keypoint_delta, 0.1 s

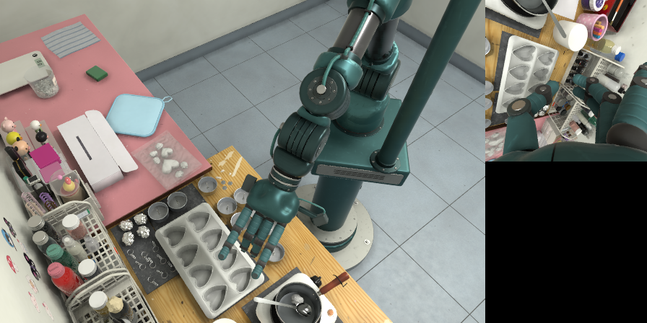R 24 733 336, -36 80 -48, -32 -58 -74, 20, tips 0 -20 144, 35 99 133, 12 18 147, -12 18 147, -35 99 133. Camera 960, 0 80 60, 100 0 0

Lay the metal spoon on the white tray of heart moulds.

R505514488491495498504501500t500500500i500504496m500500500r500500500l500504496
